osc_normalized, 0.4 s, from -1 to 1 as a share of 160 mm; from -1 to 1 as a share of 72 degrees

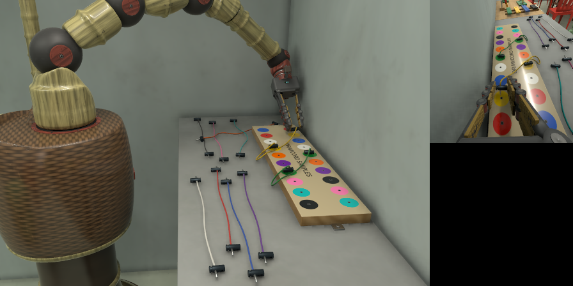R 745 -63 74, -18 -75 -64, -95 29 -7, 28. Base. Camera 55 -1056 475, 35 86 -37, 93 -37 0

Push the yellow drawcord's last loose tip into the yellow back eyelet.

[0.002, -0.011, 0.000, 0.000, 0.000, 0.000, 0.60, 0.000, 0.000, 0.000]
